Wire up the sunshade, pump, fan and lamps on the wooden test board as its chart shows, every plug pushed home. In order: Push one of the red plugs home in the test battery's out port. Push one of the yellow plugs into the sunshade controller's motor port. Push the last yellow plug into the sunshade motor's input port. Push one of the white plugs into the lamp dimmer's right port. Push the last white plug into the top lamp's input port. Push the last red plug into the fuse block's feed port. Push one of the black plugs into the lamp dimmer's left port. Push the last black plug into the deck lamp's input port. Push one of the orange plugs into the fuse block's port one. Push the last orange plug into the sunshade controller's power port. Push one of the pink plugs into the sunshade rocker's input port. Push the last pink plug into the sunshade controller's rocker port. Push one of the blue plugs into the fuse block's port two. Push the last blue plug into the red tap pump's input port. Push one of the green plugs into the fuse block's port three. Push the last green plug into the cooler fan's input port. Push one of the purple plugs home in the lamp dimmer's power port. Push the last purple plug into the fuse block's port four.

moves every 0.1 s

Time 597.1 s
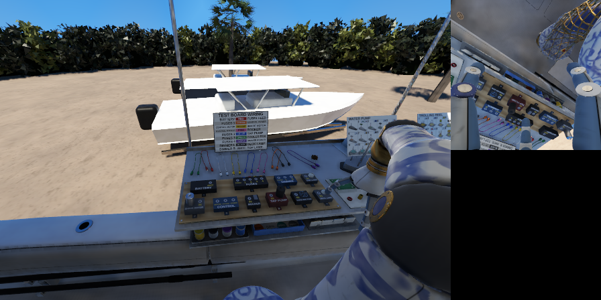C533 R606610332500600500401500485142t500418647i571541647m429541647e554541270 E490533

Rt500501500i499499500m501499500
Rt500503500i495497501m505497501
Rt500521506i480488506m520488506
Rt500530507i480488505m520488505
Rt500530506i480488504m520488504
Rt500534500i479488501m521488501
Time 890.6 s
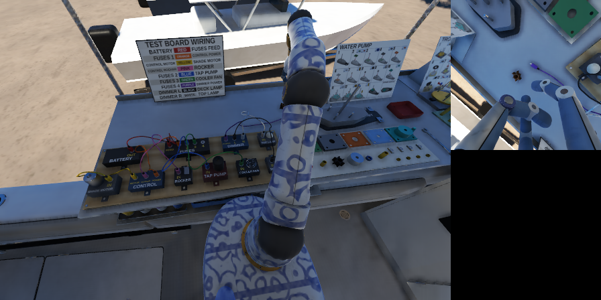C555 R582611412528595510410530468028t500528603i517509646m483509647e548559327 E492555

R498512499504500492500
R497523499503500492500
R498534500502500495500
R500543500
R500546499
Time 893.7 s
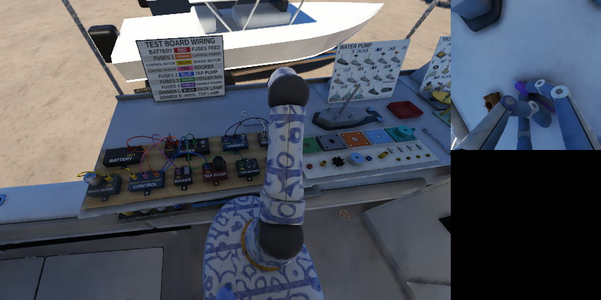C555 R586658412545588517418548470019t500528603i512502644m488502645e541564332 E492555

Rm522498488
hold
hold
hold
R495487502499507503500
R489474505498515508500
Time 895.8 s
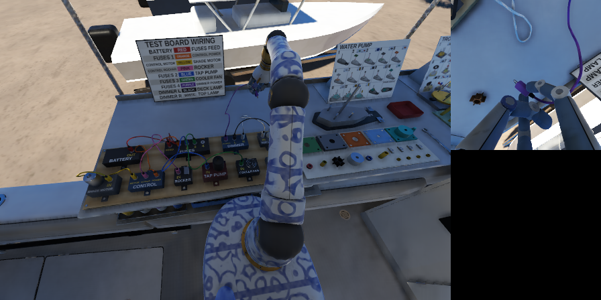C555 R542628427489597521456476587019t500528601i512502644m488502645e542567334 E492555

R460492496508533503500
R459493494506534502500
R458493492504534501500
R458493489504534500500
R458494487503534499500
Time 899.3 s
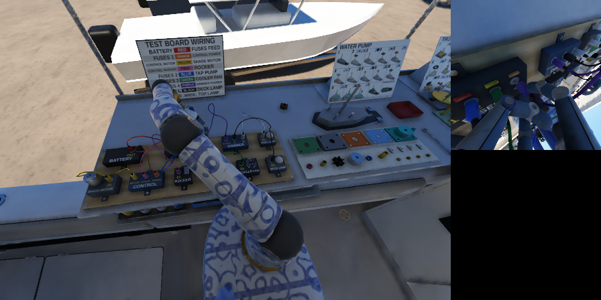C555 R479643365555577467567436462019t500528601i511504644m488504645e476577312 E492555

R493500504502500503500
R493500504503500506500
R493500504504500508500
R496500502504500507500
R499500500503500505500
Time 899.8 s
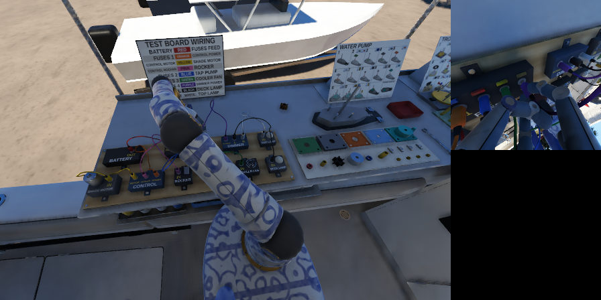C555 R476643366548583472572445459020t500528601i511505644m487505645e478574311 E492555

R500500500502500503500
hold
hold
hold
hold
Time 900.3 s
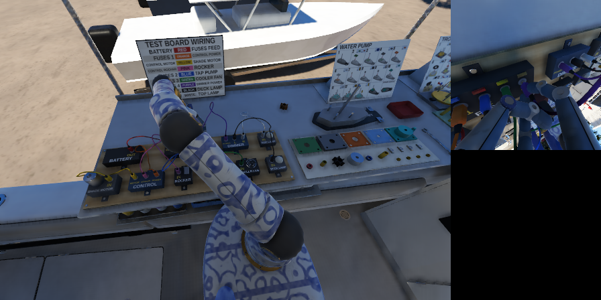C555 R476643366546585473573447458020t500528601i511505644m487505645e478572310 E492555

hold
hold
hold
R500502501
R501504502
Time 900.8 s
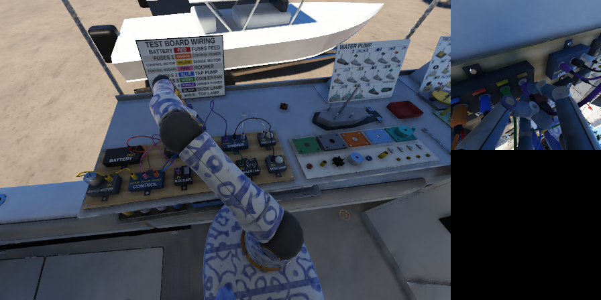C555 R476644367546585473573447458020t500528601i511505644m488505645e478572310 E492555

R501505501
R501505500
R500506500
R500506500
R501507500
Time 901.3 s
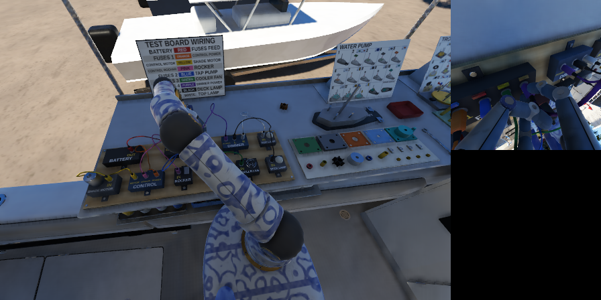C555 R477645367546585473573447458020t500528601i511505644m488505645e478573310 E492555

R501507500
R501506500
R501507500
R501507500
R501507500
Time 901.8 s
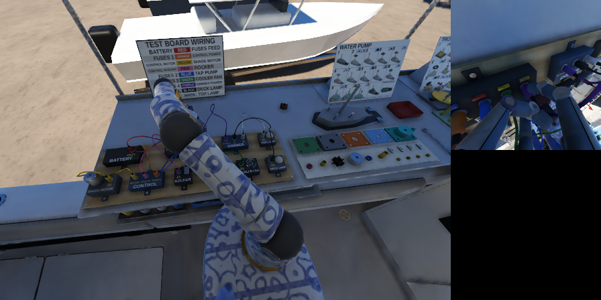C555 R476646367546585473574447458020t500528601i511506643m487506645e478573311 E492555

hold
hold
hold
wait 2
Rt500500502i500502498m500501499
Ri508505499m492505499
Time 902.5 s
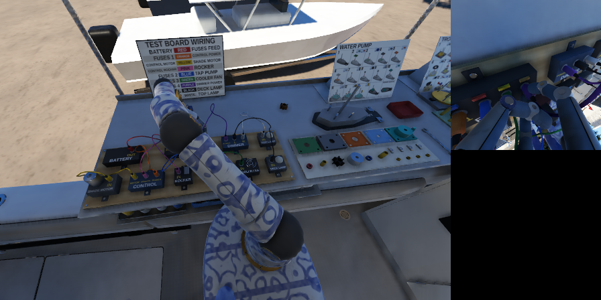C555 R476647367546585473574447458022t500528601i512507643m486507644e478573311 E492555

hold
Rt500500499i509504498m492505498
Rt500499499i505502501m497502501
Ri500500503m502499502
Ri495498503m505498503
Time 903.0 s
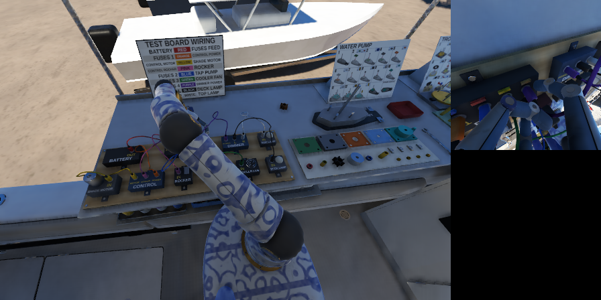C555 R477648367546585473574447458033t500528600i520511644m480511645e478574310 E492555

Rt500500501i496498503m504498502
hold
Rt500500502i499500502
hold
Rt500500502
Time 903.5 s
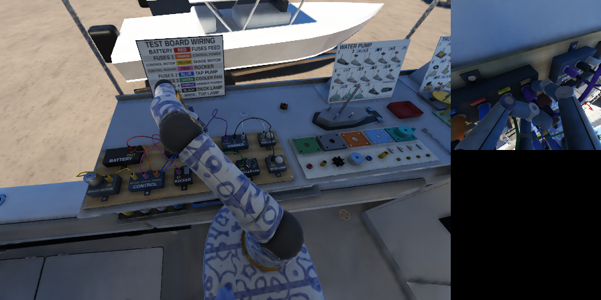C555 R477648367546585473574447458029t500528600i517510647m483509646e477573310 E492555

hold
hold
hold
hold
hold
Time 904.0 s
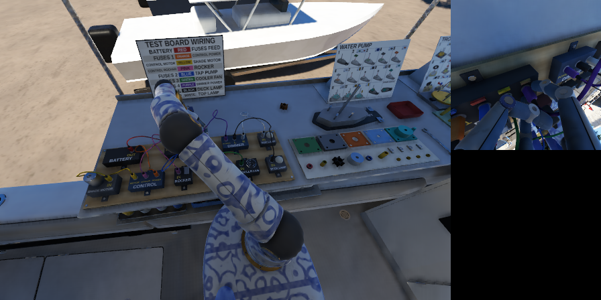C555 R477648367546585473574447458029t500529601i516510647m483509646e477574310 E492555

hold
hold
R498487501500499500500
R496473502500497500500
R500460499501490501500
R506452494501483501500
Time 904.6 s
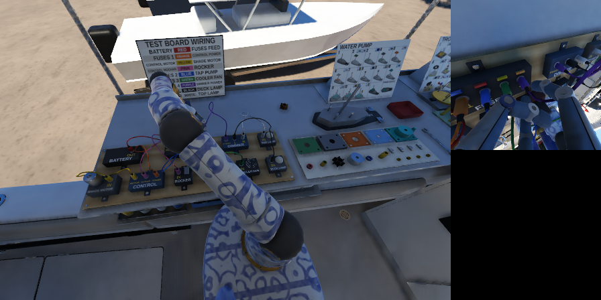C555 R476637367547585477577448463028t500528602i516510647m483509646e479569308 E492555

R513446489500477501500
R518445487500473502500
R524448486500470502500
R530454485500468501500
R536465485500467501500
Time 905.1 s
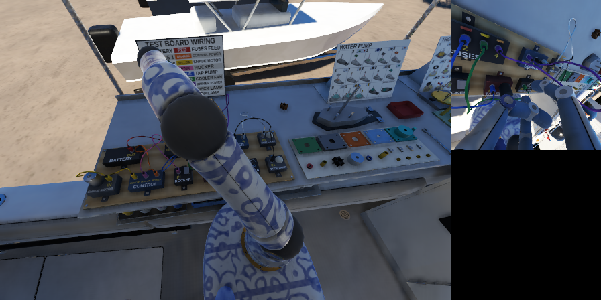C555 R487610361548587503587452505028t500528602i516510647m483509646e494544288 E492555

R540475485500467501500
R544484486499467501500
R546492487499466501500
R548497487499466501500
R550498487498467501500
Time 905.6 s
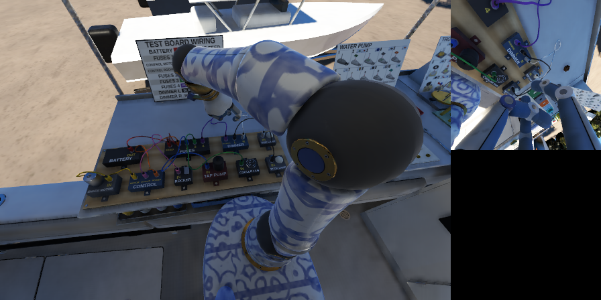C555 R510603354535589530568454557028t500528602i516510647m483509646e534530270 E492555

R551498488498467501500e589509480
R550499489498467501500e588520480
R550500489498468500500e583530480
R551499490498468500500e577540480
R551499491498467500500e570548481
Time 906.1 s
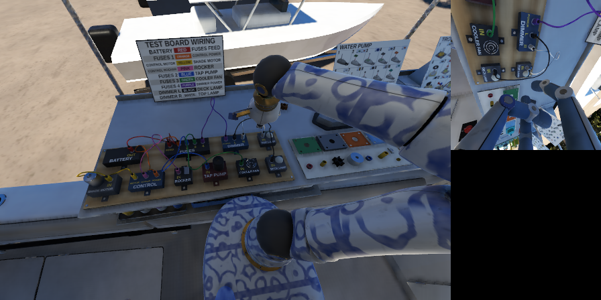C555 R537603348510591541522458588028t500528602i516510647m483509646e581543258 E492555

R552499491498467499500e562553484
R551498491498468499500e552555490
R551499492497468499500e542554495
R551499493497468498500e533550500
R551499494497467498500e522537500
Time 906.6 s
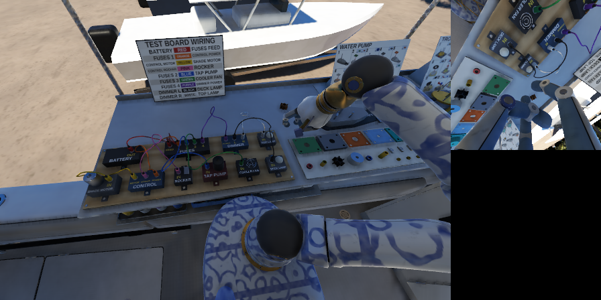C555 R564602342485592537465460585028t500528602i516510647m483509646e609573252 E492555

R550500494497467498500e509517496
R550499494498468497500e500502496
R548498494498469497500e496493499
R544498495498471497500e495488504
R537498496499475498500e495488507
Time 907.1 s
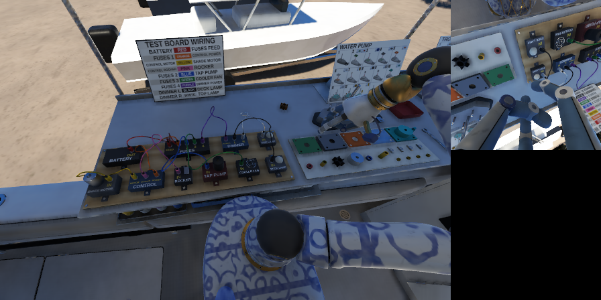C555 R589603338470593519422464551028t500528602i516510647m483509646e611577252 E492555

R528498497499481498500e496490508
R515498498499490498500e497493506
R505498500
R501498500500500499500
hold
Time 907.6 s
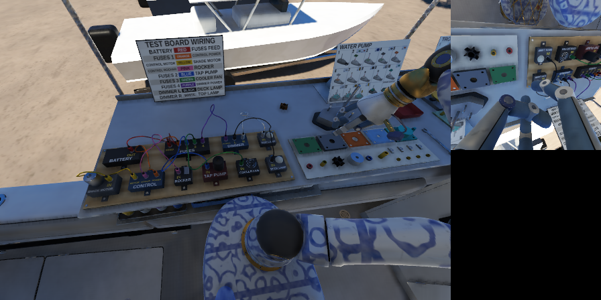C555 R597603337468594513413465536028t500528602i516510647m483509646e610575255 E492555

hold
hold
hold
hold
hold
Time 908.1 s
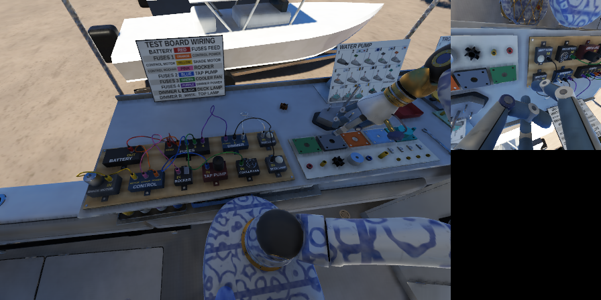C555 R597602337468594513413466536028t500528602i516510647m483509646e610574254 E492555

hold
hold
hold
hold
hold
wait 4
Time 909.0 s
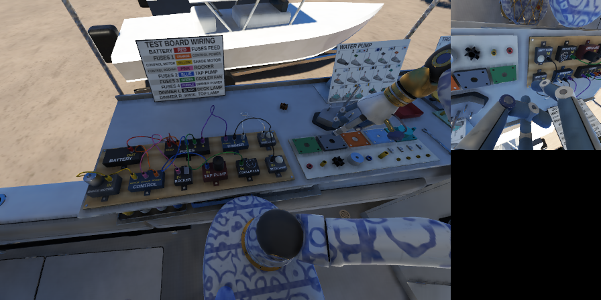C555 R597602337468594513413466536028t500528602i516510647m483509646e610574254 E492555

hold
hold
hold
hold
hold
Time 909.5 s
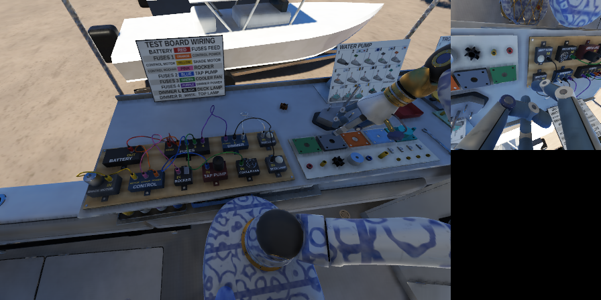C555 R597602337468594513413466536028t500528602i516510647m483509646e610574254 E492555

done
